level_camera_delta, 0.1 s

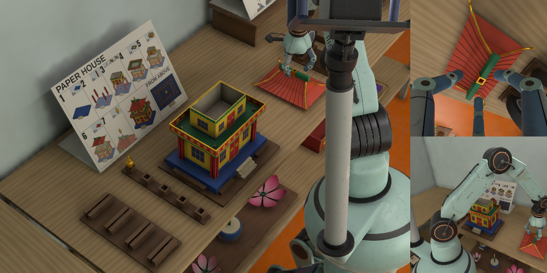R 299 1295 1554, 4 100 5, 61 -6 79, 60, tips 0 -38 147, 33 19 146, -33 19 147. Base. Camera 1394, 0 72 69, 100 0 0

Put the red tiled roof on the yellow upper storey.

R500518500501500499499t500500500i500500500m500500500 B500500500
